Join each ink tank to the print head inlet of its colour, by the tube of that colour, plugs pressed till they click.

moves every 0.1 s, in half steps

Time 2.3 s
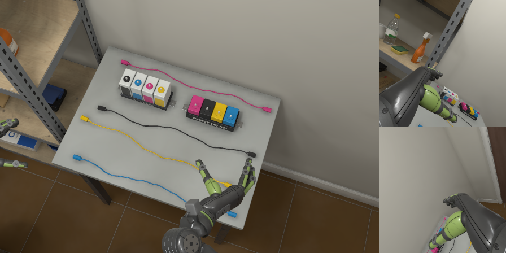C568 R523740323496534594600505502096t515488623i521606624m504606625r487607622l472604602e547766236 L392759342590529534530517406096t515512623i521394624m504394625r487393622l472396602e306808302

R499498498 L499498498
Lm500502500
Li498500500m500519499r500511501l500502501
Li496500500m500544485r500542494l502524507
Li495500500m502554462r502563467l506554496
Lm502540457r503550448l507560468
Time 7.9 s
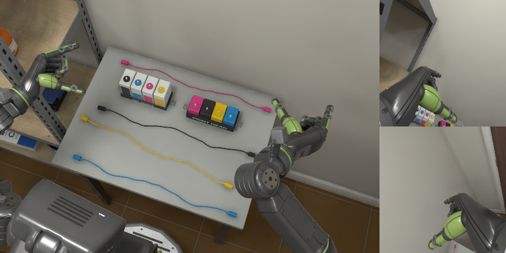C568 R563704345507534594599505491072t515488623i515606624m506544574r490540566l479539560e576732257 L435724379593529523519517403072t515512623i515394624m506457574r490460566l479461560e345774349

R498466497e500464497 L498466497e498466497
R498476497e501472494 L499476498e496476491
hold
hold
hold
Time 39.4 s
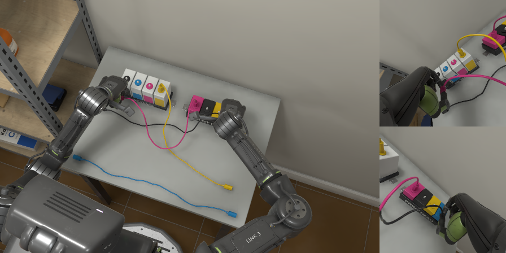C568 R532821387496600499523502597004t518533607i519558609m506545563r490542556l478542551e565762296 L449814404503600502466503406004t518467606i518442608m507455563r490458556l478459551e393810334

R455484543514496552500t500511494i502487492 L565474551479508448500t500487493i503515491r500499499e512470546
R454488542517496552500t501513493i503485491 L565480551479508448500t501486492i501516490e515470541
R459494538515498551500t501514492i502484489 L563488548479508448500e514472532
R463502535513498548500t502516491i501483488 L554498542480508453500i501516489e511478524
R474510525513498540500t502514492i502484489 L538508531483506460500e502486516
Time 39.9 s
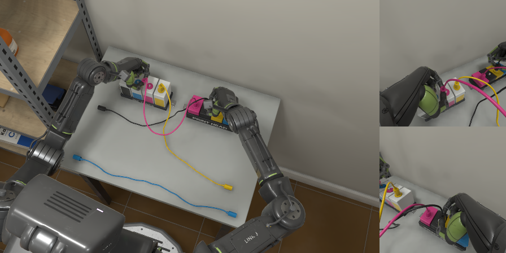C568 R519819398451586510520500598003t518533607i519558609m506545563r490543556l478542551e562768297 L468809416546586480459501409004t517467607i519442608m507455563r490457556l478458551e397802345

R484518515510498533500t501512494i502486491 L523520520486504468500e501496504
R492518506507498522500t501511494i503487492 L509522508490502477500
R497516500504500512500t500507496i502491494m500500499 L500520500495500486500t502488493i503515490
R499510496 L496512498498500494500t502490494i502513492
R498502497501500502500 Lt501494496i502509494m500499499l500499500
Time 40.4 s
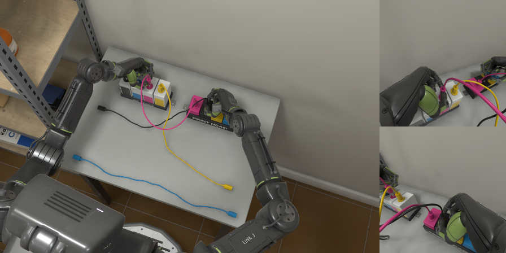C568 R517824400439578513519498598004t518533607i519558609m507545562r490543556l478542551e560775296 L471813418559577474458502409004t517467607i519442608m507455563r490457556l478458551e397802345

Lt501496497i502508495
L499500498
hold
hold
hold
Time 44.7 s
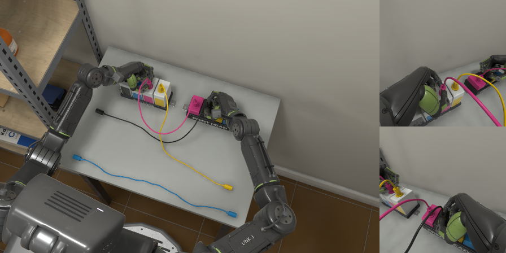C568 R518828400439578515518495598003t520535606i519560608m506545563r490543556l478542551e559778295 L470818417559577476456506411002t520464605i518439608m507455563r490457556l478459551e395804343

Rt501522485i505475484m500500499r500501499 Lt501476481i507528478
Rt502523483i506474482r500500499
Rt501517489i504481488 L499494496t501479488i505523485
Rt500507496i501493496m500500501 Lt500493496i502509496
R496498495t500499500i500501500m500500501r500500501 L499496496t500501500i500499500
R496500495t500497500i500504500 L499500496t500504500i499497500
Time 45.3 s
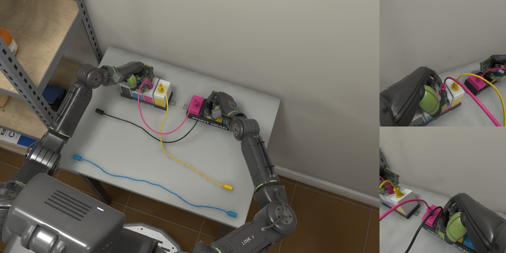C568 R518828400439578516518494598004t519533607i518560609m506545563r490543556l478542551e559778294 L470818417559577477456507411003t520465606i518438608m507455563r490457556l478459551e394804343

Rt501495501i500506500 Lt500506501i499495499
Rt499487501i499513499m500499505r500499502l501498502 Lt498514501i498488499m500501505r501502503l500501503
R502498499t498490501i498512499m500499506r500498506l501498505 L496496501t497511502i498487499m500501506r500501503
R508486497i499506499m500500506r500499504l500499504 L488482504t497507501i499494500m500500506r500502506l501502506
R515472494500502497500t498499499m500500506l500499503e514478495 L477472502501502502500t498502499i500501500m500500506r500501503l501501503
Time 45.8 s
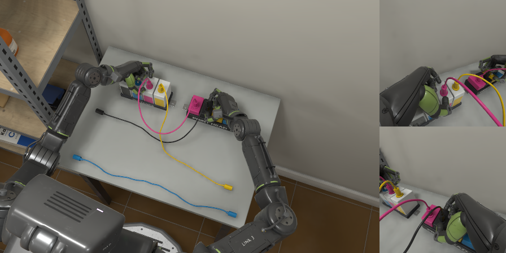C568 R519827399439578515518495598022t518521608i517573608m506544569r490541561l478540555e559778294 L468816417559577476455507411023t517478608i516425608m507456569r490459561l478461555e394804343

R527454480498502487500m500499505r500500502 L453476480510510513500t499500499m500500505
R537444465492502473500t499500499i500499500l500500502 L432490456519518526500m500500504r500500502l500500502
R531454454487504462500m500500502l500500502 L427514435524524532500
R524468452485506456500r500500502 L428536424526528535500r500500502
R520478450484506452500l500500502 L432548419526528538500r500500502l501500502
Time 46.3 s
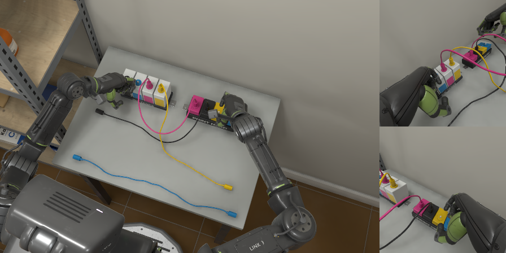C568 R528817389467594509521498598021t516521607i517572607m506544574r490541564l478539558e568765289 L450820403531594486437509423021t517478607i517428608m507456574r490459564l478461558e377805338

R519486448486504451500r500500502 L436550418527526540500r500500502
R517494445486504451500 L435546416527520542500
R512500439484506452500r500499501l501500501 L432538416528510544500r500501501
R510508430484506452500r500499501 L435524419528498544500
R509516421484504452500e499492508 L438514427527488542500e468506447
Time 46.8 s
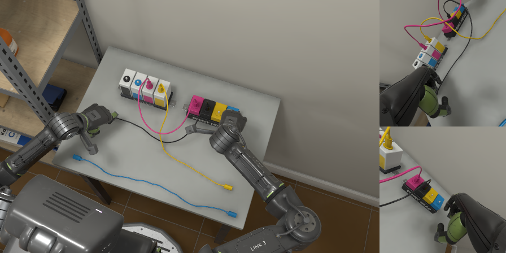C568 R534817371513599496526500597021t516522607i517572607m506544574r490540566l479539559e569760288 L430831382489599510428499430021t517478607i517428608m507456574r490460566l479461559e358806322

R504526412483504450500 L445504436525478541500
R502532406483506450500 L448496444526470538500
R499540401483506453500 L452492449526468538500
R499542401483504453500 L453492450525466536500
R497546410483504453500e475536526 L457498455525466536500
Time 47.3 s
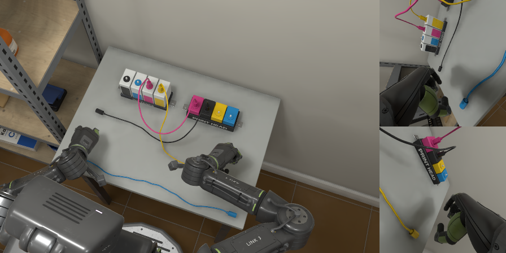C568 R537826345554582482531500595021t516522607i517572607m506544574r490540566l479539559e567765290 L414830367451584524451497413021t517478607i517428608m507456574r490460566l479461559e357810311

R497548422485504456500e468540534 L462506459523470535500e529524466
R497548445487504462500e465536536 L472516469521476532500e531526454
R495544466488504471500e462508556 L482524479516484528500e531522454
R496532485493502480500e466486558 L492524489510492520500e523514468
R499520496496502488500e475488541 L498522497507496512500e516508478
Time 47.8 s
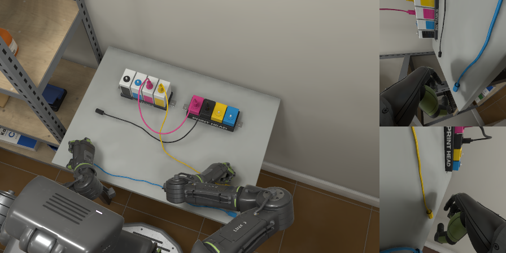C568 R537836335574562474534499594021t516522607i517572607m506544574r490540566l479539559e558769302 L408835361428565526466500406021t517478607i517428608m507456574r490460566l479461559e364815300

Re488496517 L500512500e509504488
hold
hold
R499516498t501505500i501495500 L500514497500502503500t501495500i501505500e505504484
R502532499 L500532500e509506468
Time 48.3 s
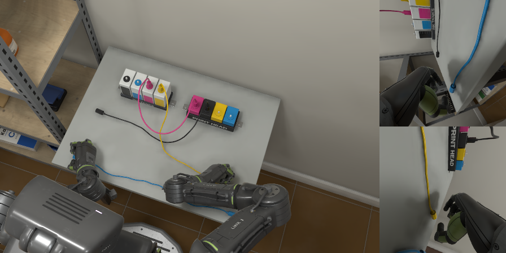C568 R537839334574561473534500594018t517524607i517570608m506544574r490540566l479539559e556769304 L408839361427563526466500406018t517476607i517431608m507456574r490460566l479461559e365816297

R502534499i501495500 L500536500i500505500
R500530500500498503500i500495500 L499532498i500505500
R500520500t500501499i500495500 L499522498501502502500t500499500i501505500
R499510498t500502499i500495500 L499510498t500498500i501505500
Rt500503500i500495500 L499502498t500497500i501505500
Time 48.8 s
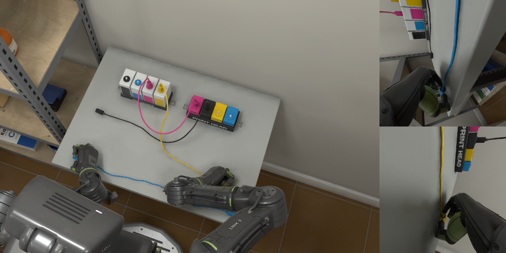C568 R537845335574562473534500594010t517528606i518562608m507544574r490540566l479539559e555773304 L408845362426562527465500406010t517472607i518438608m507456574r490460566l479461559e366816294

Rt500504500i500495500 Lt500496500i500505500
R500500497t500504500i500495500 Lt500496500i500504500
R500500497t500504500 Lt500496500i500503500
Rt500501500i500499500 Lt501498499i501503499
Rt501504498i501494497m500500499r500500499l500500499 Lt501493496i502509495m500500498r500499498l500500498
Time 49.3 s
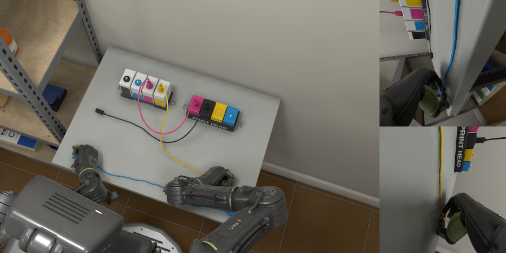C568 R537845335574562473534500594005t517532607i518559608m507544574r490540566l479539559e555773304 L408845361426562527465500406004t517468607i519442608m507456574r490460566l479461559e366816294

R500498497t502511494i503488493m500500497r500500497l500500497 Lt501491495i502510494m500500497r500500497
R500484497t502515491i503484490 L502484499499500498500t501494497i501507496m500500497r500500497l501500497
R498466504501500504500t501514492m500500497r500500497l501500497 L505464504499500496500m500500497r500500497
R496446528506500518500t501514493i500484491m500500497r500500497e525456494 L520440527494500482500m500500497r500500497l501499498
R491434552511498534500t501509496i500488494m500500497l501501498e538438484 L537426550489500468500m500500497r500500497l500500498
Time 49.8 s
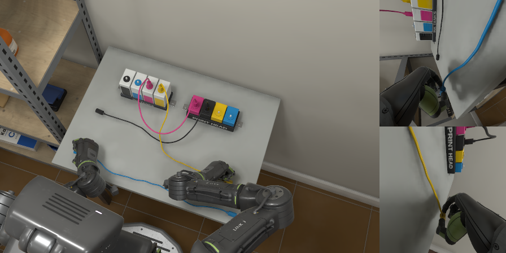C568 R537837339567570476533501594003t518533606i520558609m507544569r491540561l479539555e558768303 L411836366433570525465500406004t518467607i518442608m507456569r490460561l479460555e368817296

R490436567512498546500t501506497i500491495m500500497r500500497l500500498 L550428567485500456500
R491446574514498552500m500500497l500500498 L559436576483500450500m500500497r500499497l500500498
R492454576517496552500t501508495i502490494m500500497r499501497l500500498 L561440579482500449500
R492460576515496551500t500510494i502489493m500500497l500501498 L561446579482502449500m500500497r500499498l500499498e567492577
R492464576515496551500t500511494i502487492m500500497 L560452577483502448500t500494496i502508495m500500497r499499498e543480585
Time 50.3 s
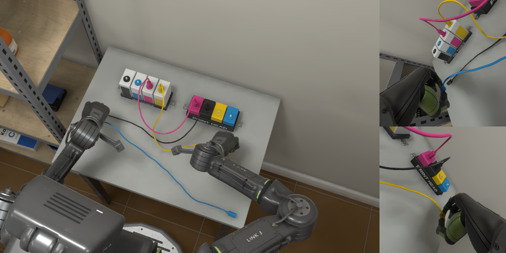C568 R533825361527595488529504596003t518533607i519558609m507544565r490541557l479540552e568756294 L430821386473596511465500406004t518467607i518442608m507456565r490459558l479460552e386818315

R490468577517496552500t501513493i503486491m500501498r500501499l500501499 L559456579483500448500t500492495i502510494m500499498e525472584
R493474578517498552500t501514492i501484490l500501499 L559462579483500448500t500491495i502511493r500499499l500499499e519468576
R493478578517498552500t502516491i501483488m500501499r500501499 L561468579483502448500t500489494i502513492m500499499r500498499e515466566
R493484575515496554500r500501499 L561474579483502448500t501488493i503514491l500499499e519468556
R495490574517496552500r500501499 L559480576483500448500t501486492i503516490e515468551
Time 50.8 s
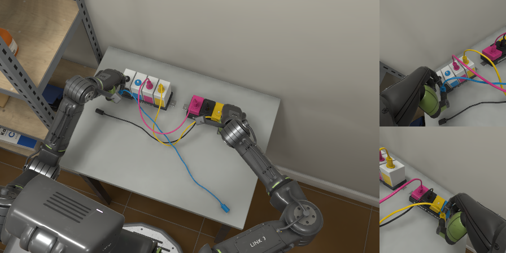C568 R529819383478597502524504597003t517533607i518558609m507545563r490542556l478542551e570755291 L449811408522597494464502407004t518467607i518442608m507455563r490457556l478458551e393809336

R494498569515498551500 L555488571483500448500e505470544
R495504561514498549500 L546496565483500450500e503474535
R496512545513498540500 L533508548486500458500e509486518
R498522527510500530500 L520520527490500467500e504496505
R497524510508500521500t502514492i504484490 L508524511493500478500e493500498
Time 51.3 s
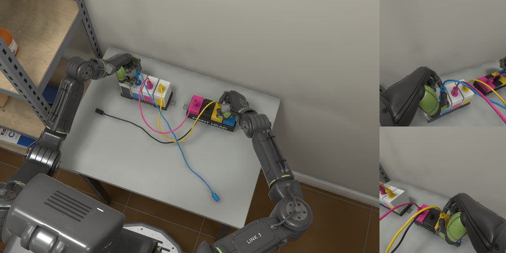C568 R527822397443582512522501598003t518533607i518558609m507545563r490542556l478542551e566763294 L461811421557580481464503407004t518467607i518442608m507455562r490457556l478458551e395804343

R500518500505500514500t501510495i502488493r499501499 L498522501495498486500e486502495
R499510496t501507496i502491495 Lt500490494i503512492
L496504498t499495496i502508495r500500499
Lt499496497
hold
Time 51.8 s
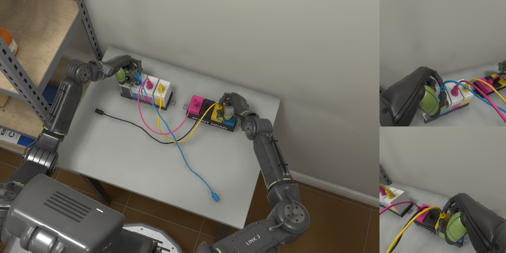C568 R527824396440579513522501598004t518533607i519558609m507545563r489543555l478542551e565767293 L461814421560577480465503406004t517467606i520442608m507455562r490457555l478458551e393804343

hold
hold
R496498498
hold
R496496498
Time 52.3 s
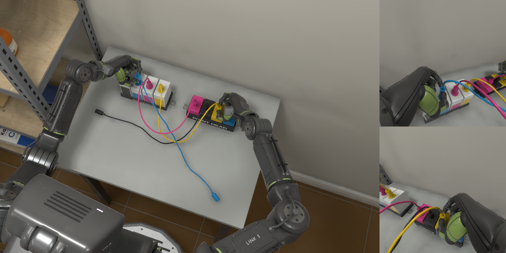C568 R527824396440579513522501598004t518533607i519558609m507545563r489543555l478542551e565767293 L461814421560577480465503406004t517467606i519442608m507455562r490457555l478458551e393804343

hold
hold
hold
hold
hold
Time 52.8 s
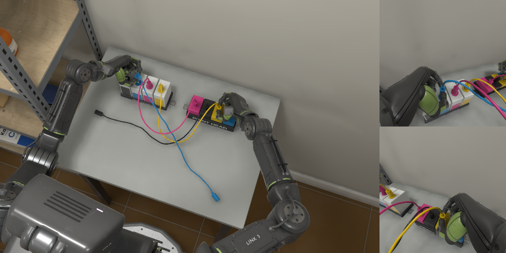C568 R527824396440579513522501598004t518533607i519558609m507545563r489543555l478542551e565767293 L461814421560577480465503406004t517467606i519442608m507455562r490457555l478458551e393804343

hold
R499500498504496502500 L499500498499500498500
R502504499508492504500 L500504497498500497500
R502506499508492504500 L500504497498500497500
R502504499507494502500 L499504498
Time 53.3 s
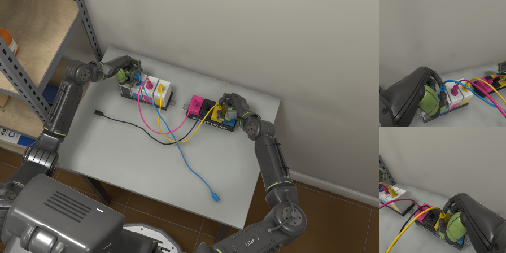C568 R527825397437577514517496598004t518533607i519558609m507545563r489543555l478542551e564771292 L461815421561576479465502406004t517467606i519442608m507455562r490457555l478458551e393804342

R499504498 L499504498500500497500t502496497
R499504498 L498504497
R499502498 L498504497
R499502498 L499502498
hold
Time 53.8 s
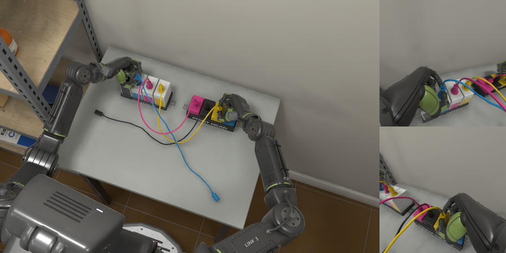C568 R528826397437576514516495599004t518533607i519558609m507545563r489543555l478542551e563773292 L461816421562576480466503406004t519467606i519442608m507455562r490457555l478458551e393805341

hold
L499496498
L499494498
Rt501509495i502489493
Rt500510494i502488492 L497494500
Rt500512493i502486491 L497494500502502503500
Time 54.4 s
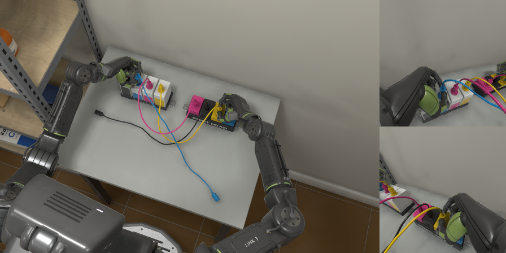C568 R528826397437577514516496599004t518533607i519558608m507545563r489543555l478542551e563773292 L461815421562576479465503406004t519467606i519442608m507455562r490457555l478458551e393805342

Rt500510494i502488492 L497496500506504505500
Rt500509495i502489493 L497498500506506505500t499496497
Rt500507496i500490494 L497498500505504504500
Rt500506497i500491495 L499500498
Rt501507496i502490494 L499504498
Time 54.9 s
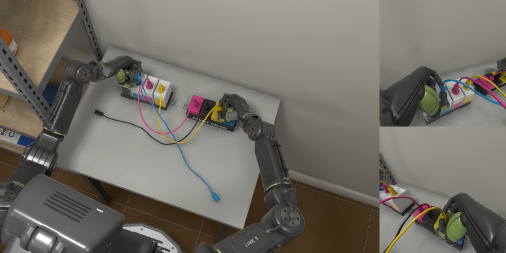C568 R528826397437577514516496599004t518533607i518558608m507545563r489543555l478542551e563773292 L461816421559579481462506408004t519467606i519442608m507455562r490457555l478458551e393804342

Rt501509495i503488493 L499504498
Rt501508496i502489494
Rt500506497i499491495
L498502497
hold
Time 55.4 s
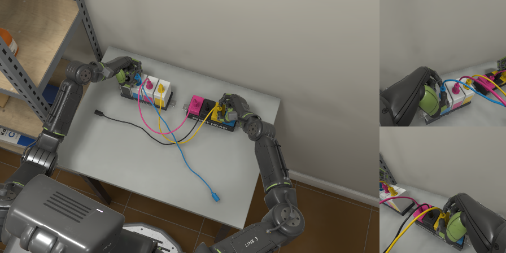C568 R528826397437577514516496599004t518533607i518558608m507545563r489543555l478542551e563773292 L461816421559579481462506408004t519467606i519442608m507455562r490457555l478458551e393804342

Rt501508496i502489494 Lt499495497i501509495
R498500497t501512493i503486491r500500501 Lt500492496i502512493m500500501r500500501
R498502497t502520488i505480485m500500501 L500504497t501484491i503518487l501500501
R498506497t503526482i506475479 L499506496t502478486i504523482
R496512495t504528480i507473477 L499510496t502475483i502525479
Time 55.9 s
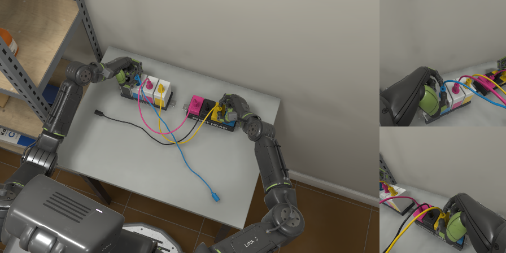C568 R528827397437576514516495599004t518533607i518558608m507545563r490543556l478542551e563773292 L461817421559579481463506407004t518467606i520442608m507455563r490457556l478458551e393804342

R496516495 L499518496t503474482i505526478
R495522494t503528480m500500499 L498524494m500500499l500500499
R495528494r500500499 L497530492
R496532491 L497534492
R496538491 L497540492t503474481i506526480
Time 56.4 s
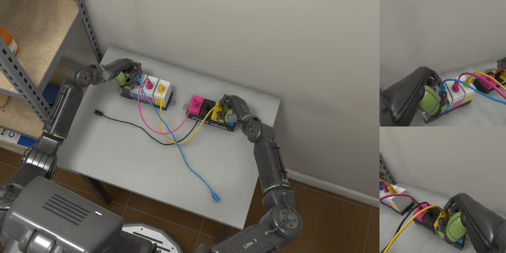C568 R528828396437576515517494598003t521534606i518559608m507545563r490543556l478542551e562775292 L461819421559578482463507407003t520465605i519440607m507455562r490457556l478458551e393805341

R493536490 L498534491
R494536489 L497538490
hold
Ri507471480 Lt501477484i506528481
hold
hold
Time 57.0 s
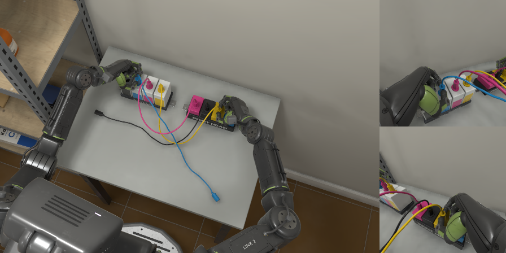C568 R527829396437576516517493598003t521535605i518561607m507545563r490543556l478542551e561776292 L461819420560578483463508408003t521464604i519438606m507455562r490457556l478458551e393805341

R496526491 L498526494
R495516494497500500500 L498516494497500502500
R496506495e505494496 L496508495500500500500
R496498495500500500500e506492501 L498500497
R495494496 L498496497
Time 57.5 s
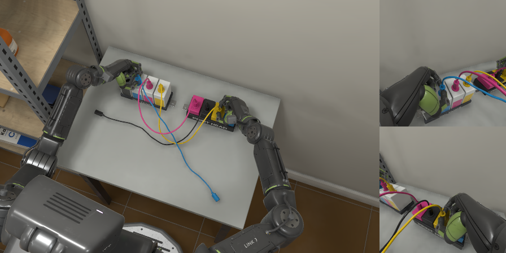C568 R528829396437576516517493598002t521535606i518560607m507545563r490543556l478542551e563774292 L461819421560578483463508408003t520465605i518439607m507455562r490457556l478458551e392806340

R495492496 L498494497500500497500
hold
L498494494t501479485i506525483r500500499
Lt500483489i504522487m500499498r499499498l500499499
L499494496500500500500t500487492i504519490
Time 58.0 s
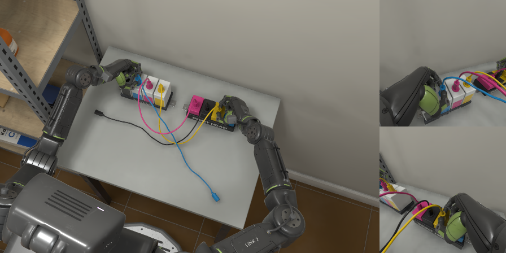C568 R528829396437576516517494598002t521536606i518561608m507545563r490543556l478542551e563774291 L460819421560578483463509408003t520465606i518440608m507454561r490456555l478458550e392806340

Rt500521486i505476485 Lt500489495i503515492m500500499
Rt500508496i502491496 L498496494t500496497i501505497m500501501r500500501l500501501
R496496498t500499500i500501500 L498498494t500500499i500498499r501501501
R495498496t500497500i499504500 L498500494t500503499i499496499m500500501
R496500498t500495500i499506499 L499502496t500506502i499495500
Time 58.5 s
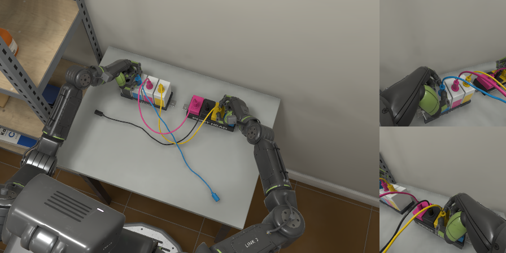C568 R527829396437576516517494598005t521534607i518563608m507545563r490543556l478542551e563774291 L460819420560578483463508408007t520467605i518436607m507455562r490457556l478458551e392806340

Rt498486501i498513499m500499505r500498504l500498504 L499500498t499513502i499488500m500501505r500502504l501501504
R502494499t497488501m500498507r500499504l500499503 L496496501t498511502i499488500m500501506r500501504l501501503
R509482496t497493501i499505500m500498507r500498507l501498506 L490486503i499494500m500500506r499500505l501502505
R517468490499500498500t498498499m500500506l501499504 L482474503501500502500t498502499i500501500m500500506r500501505l500500503
R529454468492506486500t499500499i500498500m500500505r500500503l500500503 L469462498504498512500m500500505r500500504l500500503
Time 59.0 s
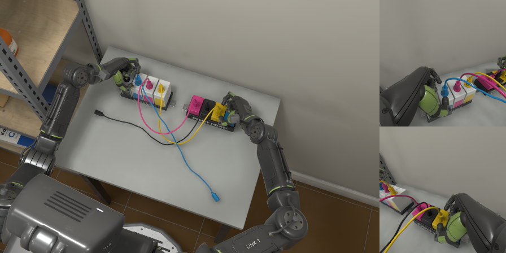C568 R530825394439578515517495598021t517521607i516573608m507543572r490540563l478539557e565772290 L458815421559579483463508408023t517479607i517427608m507456571r490459563l478460556e391806341

R537448443482512473500r500500502l500500502 L456454491510498523500m500501505r500500502l500500502
R533454428475518466500r500500502 L452464483513500535500r500500502
R524470425473520463500 L459482478515500541500l500500501
R521480427472520459500r500500501l501500501 L465494476517500542500l501500501
R519486426469522458500r500500501 L466502475515500544500r500501501
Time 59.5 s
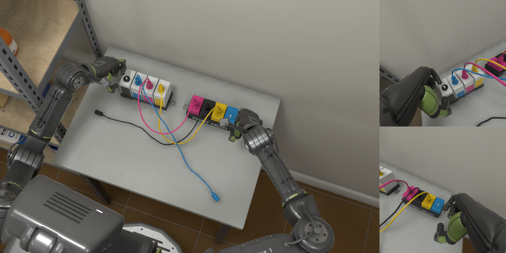C568 R540816375471596503535508593021t517522607i517572607m507543574r490540565l479539559e574752281 L446810416527596496461508408022t517479606i517428608m507456574r490459565l479460558e382803343

R517488425469522458500 L467508472516498545500
R514490425469520458500 L467512472516498545500l500501501
R503498423468520457500 L467518472516500545500
R493506423468520457500 L466524475516500545500
R480514423468520457500e479500556 L468530474515500544500
